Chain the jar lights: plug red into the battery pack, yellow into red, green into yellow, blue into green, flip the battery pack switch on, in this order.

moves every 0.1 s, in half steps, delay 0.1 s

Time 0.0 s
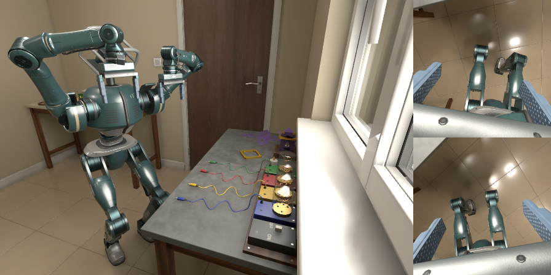C521 R420540453501600500428501430110e347500452 L456556520500600500428500431110e482515589

hold
R500496500 L500496500
R500488500e500488500 L500488500e500488500
R500476500e500476500 L500478500e500476500
R500466500e500464500 L500468500e500466500
R500458500e500460500 L500458500e500460500
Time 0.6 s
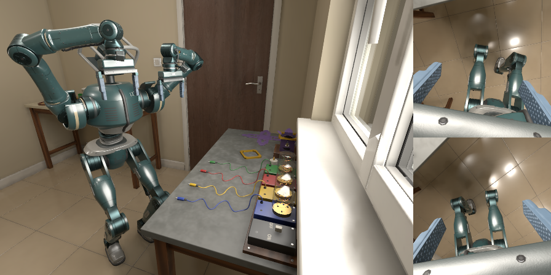C521 R420536453501600500428501430110e347497452 L456552520500600500428500431110e482513589

R500448500e503456501 L500448500e497456499
R500450500e503458501 L500450500e497456499
R500456500e500458500 L500456500e500458500
R500460500e500458500 L500460500e500460500
R500460500e500458500 L500458500e500458500
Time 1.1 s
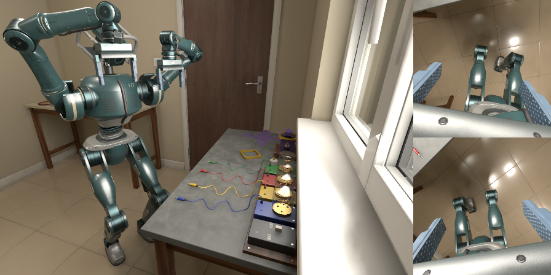C521 R420523453501600500428501430110e347486453 L456540520500600500428500431110e481501589

R500462500e500460500 L500460500e500460500
R500460500e500460500 L500460500e500460500
R500462500e499460498 L500464500e500460500
R500458500e500458500 L500458500e500458500
R500460500e500460500 L500460500e500460500
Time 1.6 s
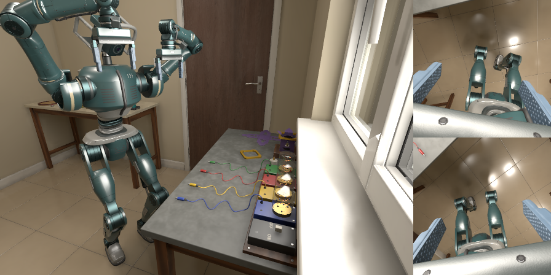C521 R420513453501600500428501430110e347475453 L456529520500600500428500431110e481490589

R500462500e500460500 L500460500e500460500
R500460500e500460500 L500460500e500460500
R500460500e500460500 L500460500e500460500
R500462500e500460500 L500462500e500460500
R500462500e500460500 L500462500e500460500
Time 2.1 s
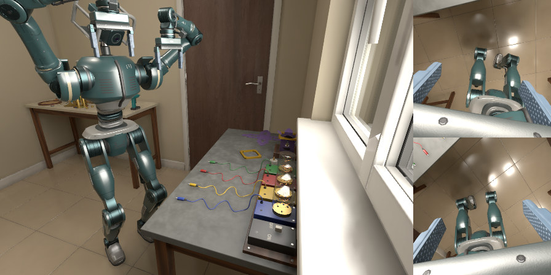C521 R420502453501600500428501430110e347464453 L456517520500600500428500431110e481479589

R500460500e500460500 L500460500e500460500
R500466500e499462498 L500466500e502462499
R500476500e497466497 L500476500e503468501
R500488500e497480499 Le503482501
L500498500
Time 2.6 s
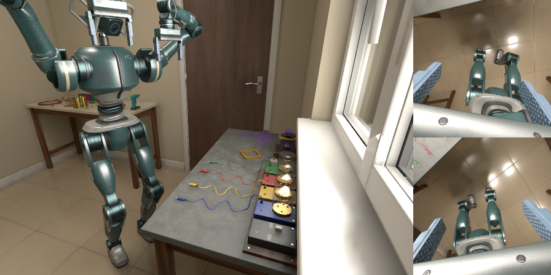C521 R420493453501600500428501430110e347453452 L456509520500600500428500431110e482469589

hold
hold
hold
hold
B502498500
B506495501
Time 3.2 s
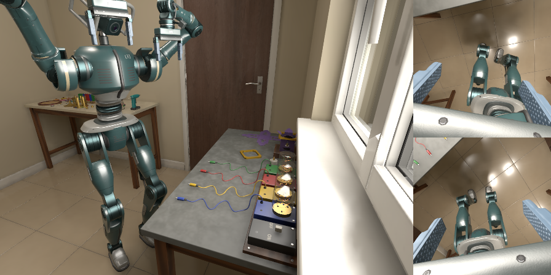C521 R420493453501600500428501430110e347453452 L456509520500600500428500431110e482468589

B511490501
R500502496 B517485501
B522481502
B526477503
B530473503
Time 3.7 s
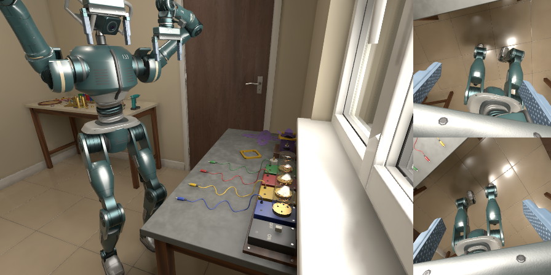C521 R421493444501600500429501430110e348453443 L457509511500600500428500430110e482468581

B534470503
B537468503
B539465503
B541464504
B542463504
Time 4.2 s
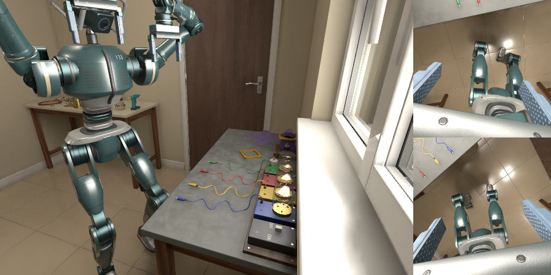C521 R424493417501600500430501429110e351453418 L459509484500600500429500429110e483468557

B543463504
B541463504
B540464504
B539466503
B537468503
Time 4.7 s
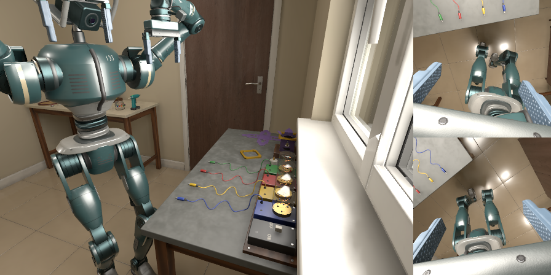C521 R427493387501600501431501428110e354453387 L461509455500600500430500428110e484468528

B534470503
B530473503
B526477502
B522481502
B516486502
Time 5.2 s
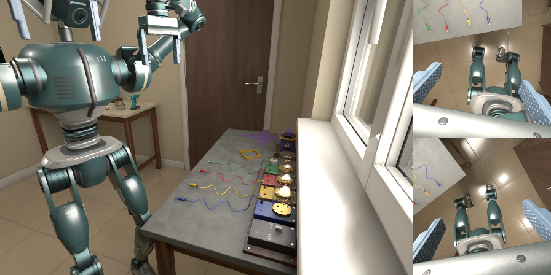C521 R430493365501600501431501427110e357453363 L463509434500600500431500428110e486468506

B511490501
B506495500
hold
hold
hold
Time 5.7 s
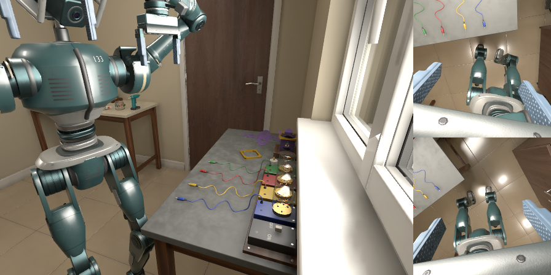C521 R431493360501600501432501427110e358453356 L464509428500600500431500428110e486468499

hold
R499500498
hold
hold
L510512515501498504500
L522528530505496507500
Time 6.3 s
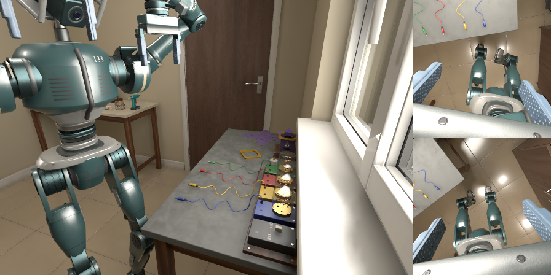C521 R431493360501600500432501427110e358453356 L464509429500600500431500428110e486468499

L533546541508494510500
L537560546509494514493
L537572548511492517500
L536580548511492517484e516560543
L533586547513492517500e511554539
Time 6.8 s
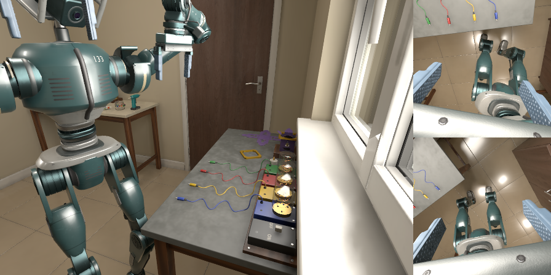C521 R431493360501600501432501427110e358453356 L472522439488599507435498424110e492481509

L532588545513492517475
L531590542513490517500
L528590541513490517484
L528592539511492517500
L527592537511492517490
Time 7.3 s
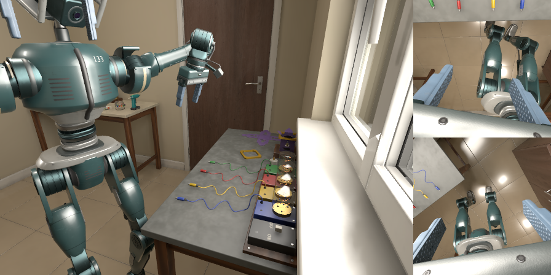C521 R431493360501600501432501427110e358453356 L481546451471594516443497418076e494496518

L524592536513490517500
L524592534513490517491
L523592532510492515500e506540500
L523594532510492515494e509540495
L522596530510492515500e511538485
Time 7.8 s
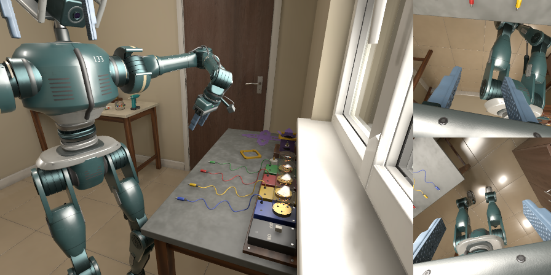C521 R431493360501600500432501427110e358453356 L487569460456587523450497414057e496508520

L521596526512492515500
L518596525512492515500
Re502500499 L516594524510492515500e516542464
L512588519509492514500
L510578515508494510500
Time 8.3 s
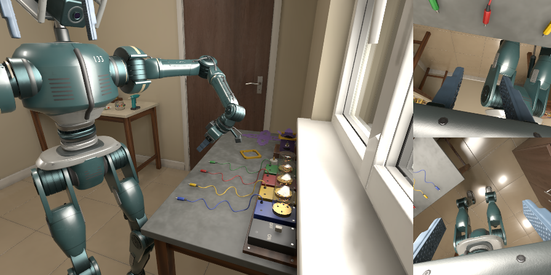C521 R431493360501600500432501427110e358453356 L493598468440575527457499410051e500518512

L505558509504498505500
L501540504
L502520499
L502506499
hold
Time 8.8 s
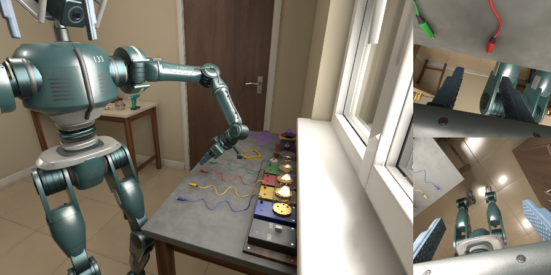C521 R431493360501600500432501427110e358453356 L494612470435571529460500408051e502525505

hold
L499510498500498500496
L497522497500496500484
L497530497
L499532496500498500475
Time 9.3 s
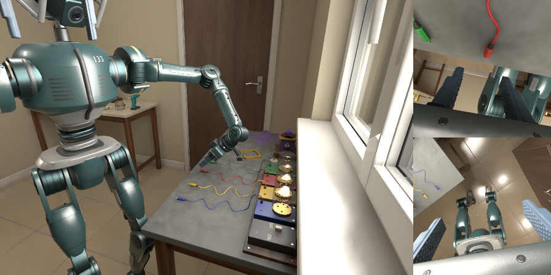C521 R431493360501600500432501427110e358453356 L494615470435571527461500408051e502526504

L499532498
L499532498500498500500
L499528498
L500522500
L500516500
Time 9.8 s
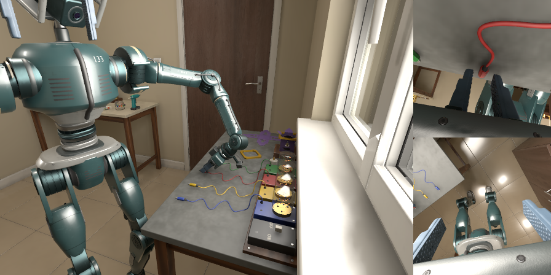C521 R431493360501600500432501427110e358453356 L494624469434571527462500407026e502531500

L500512500
hold
L500506500499500498474
hold
hold
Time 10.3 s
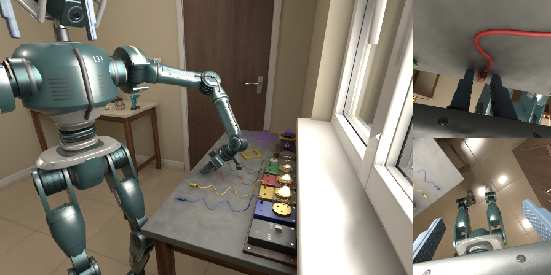C521 R431493360501600500432501427110e358453356 L493625469434571526462499407020e502532499

L503506507502500499500
hold
hold
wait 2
L503484503500500496500e503480507
L507462495498500490500
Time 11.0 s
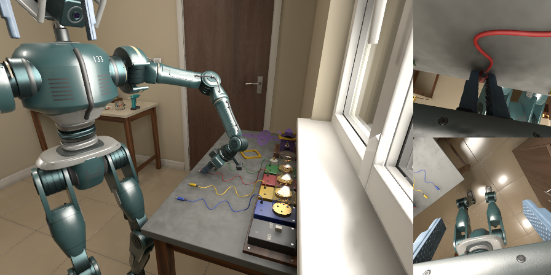C521 R431493360501600501432501427110e358453356 L493625469434570526463499407011e502532499

L511442472494500483500
L515434456491500476500
L523436438489500470500
L528444427485500467500
L530452420485500465500
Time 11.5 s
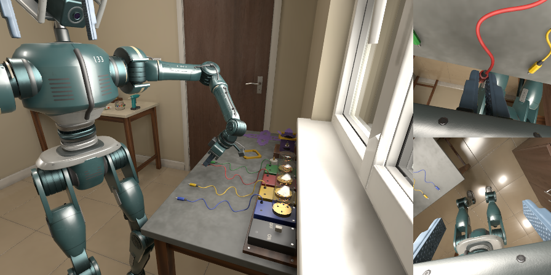C521 R431493360501600500432501427110e358453356 L497611460448583521463500407011e502522505

L530460416486500464500e507470480
L531466413486500464500e509472467
L530470411485500465500e508474460
L532472411485498465500e508482459
L534476410486498464500e507486452
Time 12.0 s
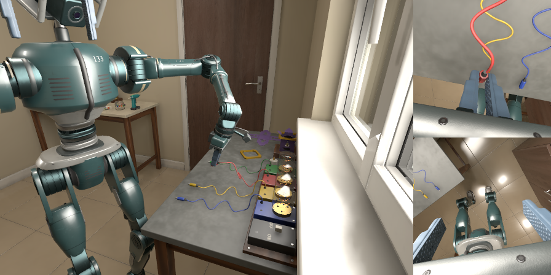C521 R431493360501600500432501427110e358453356 L505601440476596510463501407011e503514499

L535478407486500464500e506486448
L533482408485500465500e504484443
L533486408485500465500
L533488408486500464500
L534490410486500464500
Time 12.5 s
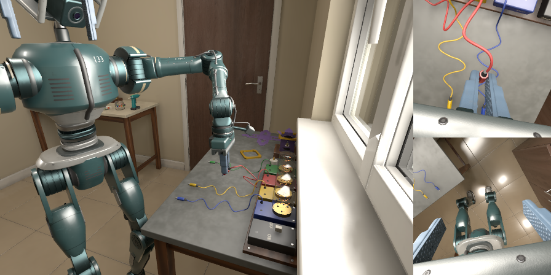C521 R431493360501600500432501427110e358453356 L514595413511599496464500407011e505510484

L532494411485500465500
L533498413485500465500e490504429
L532504415486500464500e486506428
L532510415486500463500
L530516420486500463500
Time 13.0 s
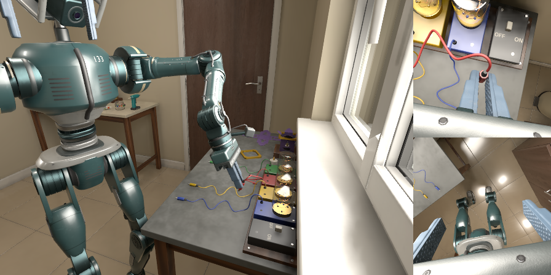C521 R431493360501600500432501427110e358453356 L523593388542589484464500407011e503511465

L526524432487500466500
L522534445489500472500
L514540463493500481500
L508542482496500489500e484530474
L505532496
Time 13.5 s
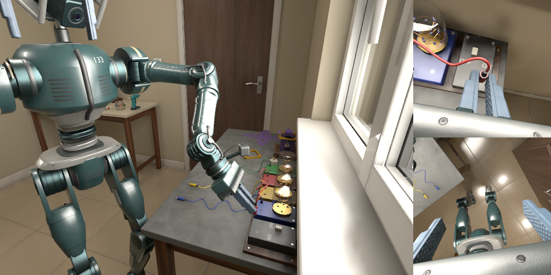C521 R431493360501600500432501427110e358453357 L529599372564573475464500407011e497522449

L502520499
L500512500
hold
L501500502
hold
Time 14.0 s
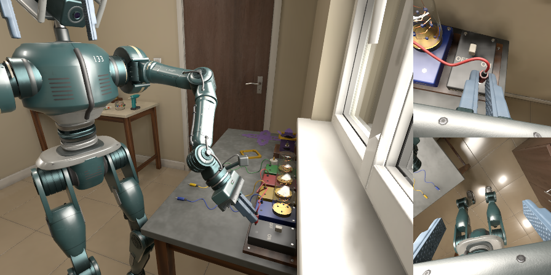C521 R431493360501600500432501427110e358453356 L530606370566571475464500407011e495525447

hold
hold
L505512496
L509524495
L505524496
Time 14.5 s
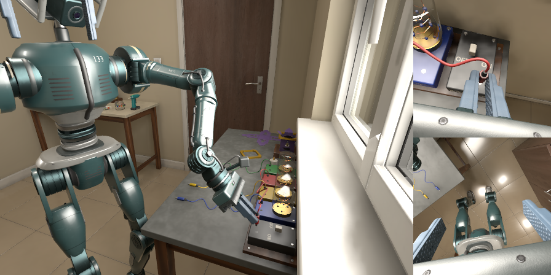C521 R431493360501600500432501427110e358453356 L531607370566571475464500407011e495526446

L501516497
L500512500
L498512501
L498512501
L501514502
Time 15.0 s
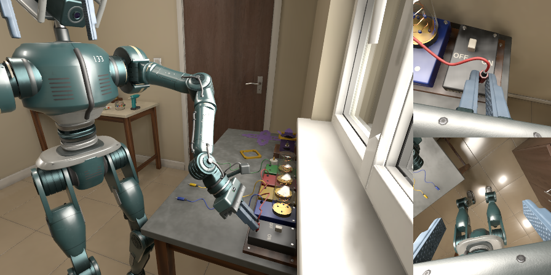C521 R431493360501600500432501427110e358453356 L531611369566571474464500407011e494529445

L499518503
L499522503
L499528503
L498532505
L500532504
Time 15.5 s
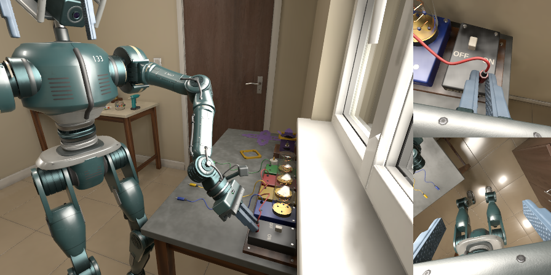C521 R431493361501600500432501427110e358453356 L531613369567569474464500407011e493531445

hold
hold
hold
L500516504
L501508502
L501502502
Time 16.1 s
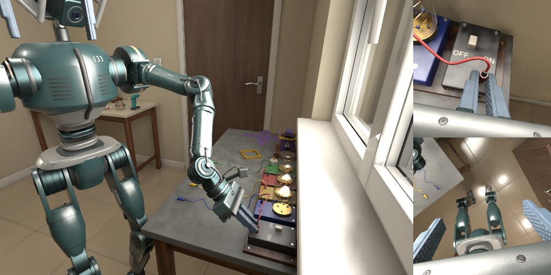C521 R431493360501600500432501427110e358453356 L531614369567569474464500407011e493532445

L501498502
L501496502
hold
hold
L501498502500500500513
hold
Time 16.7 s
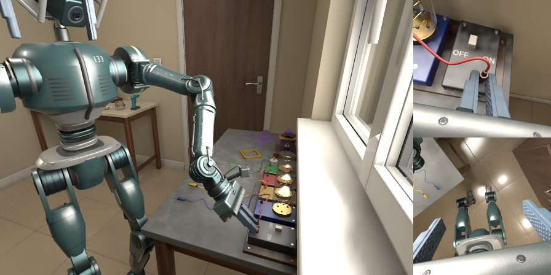C521 R431493360501600501432501427110e358453356 L531613369566571474464500407011e493531445

hold
hold
hold
hold
hold
L489484504
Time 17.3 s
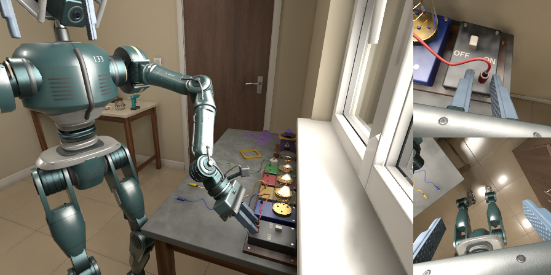C521 R431493360501600500432501427110e358453356 L531613370566571474464500407024e493531445

L475466514
L463450527503498507500
L453446539506498515500
L447450552507498525500e527448549
L446460561510498532504e526448557
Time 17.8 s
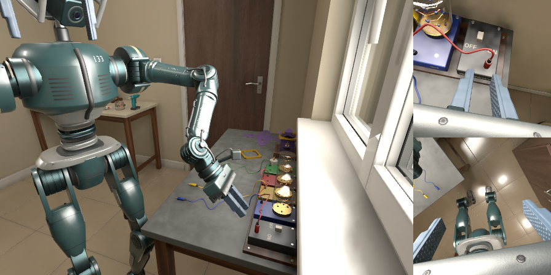C521 R431493360501600501432501427110e358453356 L522602376561576477464500407024e498523452

Re502500499 L450470564511498534500e520460559
Re499500498 L452478565512498536507e518472557
L457486566512498536500e514478559
Re499498503 L460490562512496536500
L460496562512496538500
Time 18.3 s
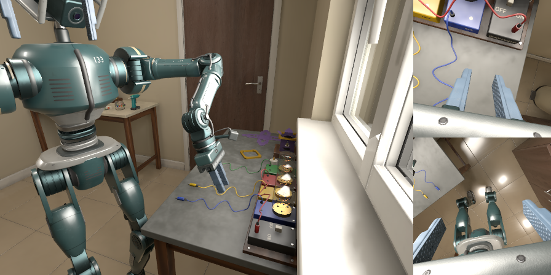C521 R431493360501600501432501427110e358453356 L509596394534593486467498406031e503513467

L463498561512498536505
L464504563512498536500
L465504560512498536500
L467506560512498536500
L468508557512498536505
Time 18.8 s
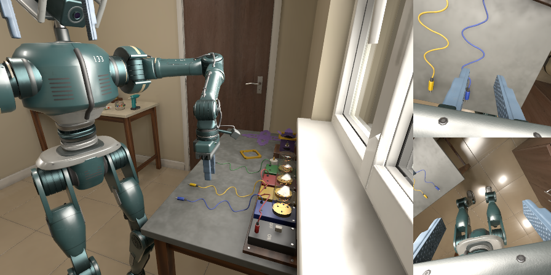C521 R431493360501600501432501427110e358453356 L499595410501600496470497405036e505513481

L470510556513498534500
L470514556513496534500
L472514556511496534500
L472518556512498536503
L475522552511498534500
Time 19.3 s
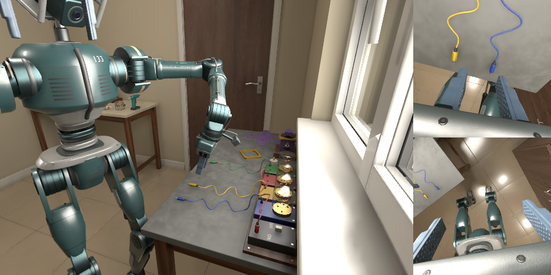C521 R431493360501600501432501427110e358453356 L492598424472596506473498404041e505518491

L474526550511498534500
L476530550511498534500e498524505
L478534545511498534500e497526499
L482540537510498532500e497532493
L487544528508498527500e497536486
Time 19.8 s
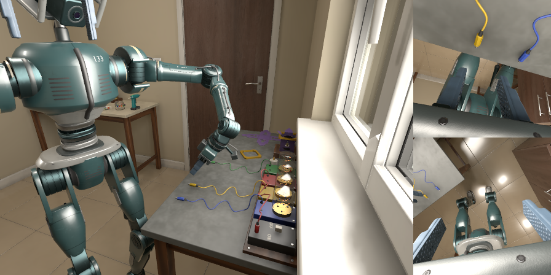C521 R431493360501600500432501427110e358453356 L485607438440579514475499403044e504524495

L492542518506500517500e497530482
L495534508504500509500
L499520503
hold
hold
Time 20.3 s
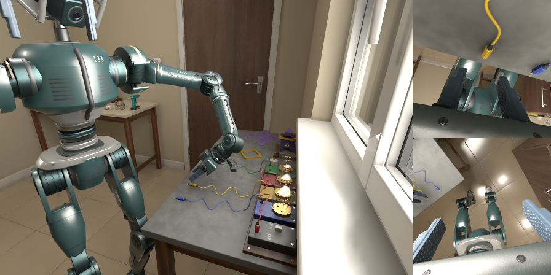C521 R431493360501600500432501427110e358453356 L483615442431570517476500403044e503532491

hold
L500510500502506499495
L499522498502510499484
L499532498500512500500
L501534502500512500494
L501530502
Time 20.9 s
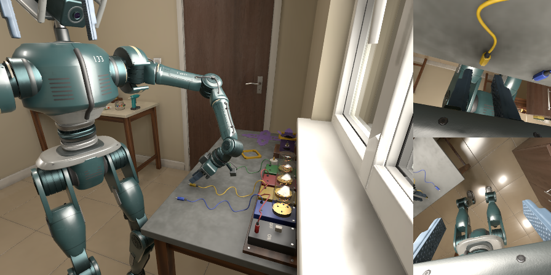C521 R431493360501600500432501427110e358453356 L483618442432570520472500404028e503534487

L500524500499502498500
L502516499
L500510500
L500506500
hold
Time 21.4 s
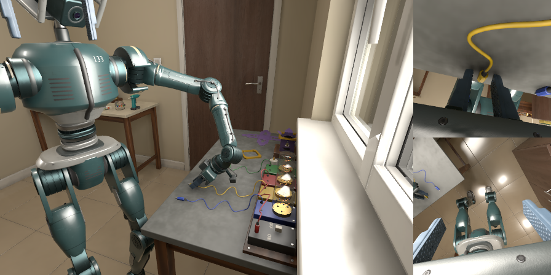C521 R431493360501600500432501427110e358453356 L483625442433571523467500405026e502538484

hold
L500504500500500500474
hold
hold
hold
hold
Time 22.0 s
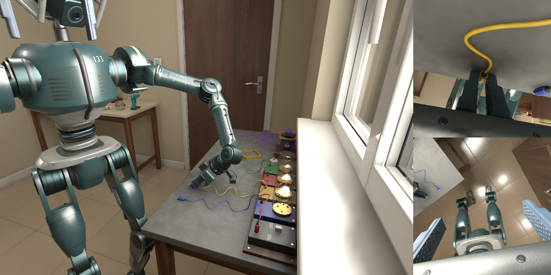C521 R431493360501600501432501427110e358453356 L483625441433571523467499406012e502538484

hold
hold
L503482503500500496500
L510458503499500492500
L520440497494500483500e510448532
L533434496491500476500
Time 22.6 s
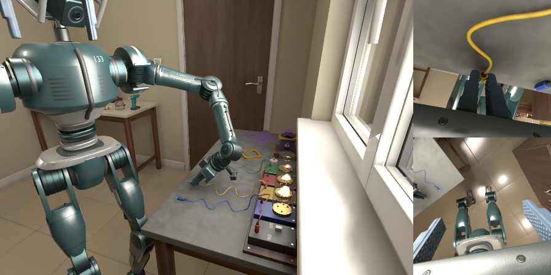C521 R431493360501600501432501427110e358453356 L484621442435573522467500406011e503535487

L545438496489502470500
L553446493487502466500
L557454493486500464500
L561460492486500464500
L564466493488500464500
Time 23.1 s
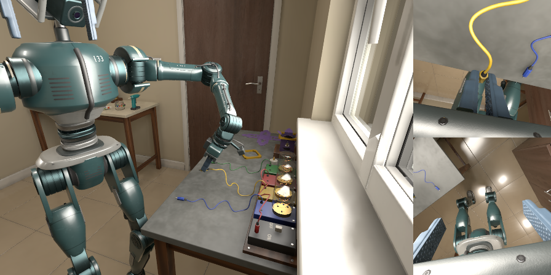C521 R431493360501600501432501427110e358453356 L496605440459590514466499406011e504521498

L564472493488500464500
L564476493486502464500
Re500502500 L566478492486502464500e495480521
L566480492487500466500
L566484492486500464500
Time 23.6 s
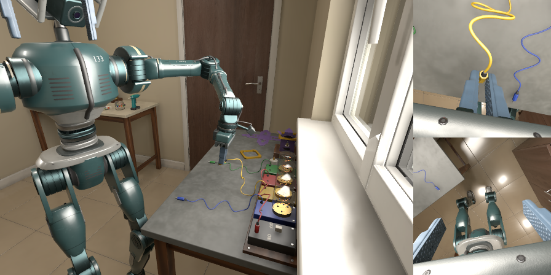C521 R431493360501600500432501427110e358453356 L514598438491600502465499406011e502516505

L567488491488500464500
L566490494488500464500
L566492492486502464500
L564496493486502464500
L564500495486500464500
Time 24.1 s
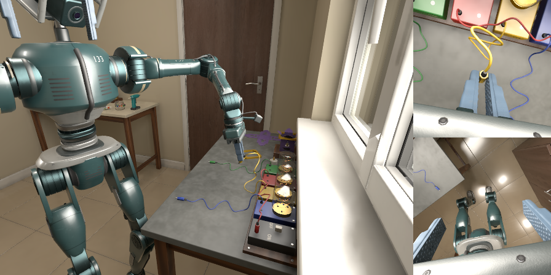C521 R431493360501600501432501427110e358453356 L532594436524597490465499406011e500515510

L564504493486500464500
L564512493488500464500
L560518494488500464500
L552526495487502466500
L541532495489502470500e503520490
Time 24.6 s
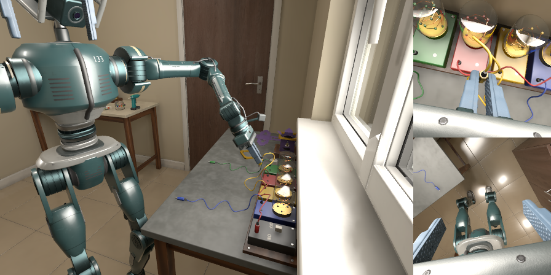C521 R431493360501600500432501427110e358453356 L549597434554582480465500406011e500519511

L526538496493502481500
L516538496496500489500
L506530498
L502520499
L501510502
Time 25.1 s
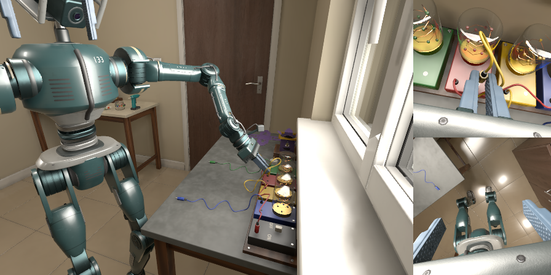C521 R431493360501600501432501427110e358453357 L555605433566571474464500407011e501524507

hold
hold
hold
hold
L500506500
L500512500
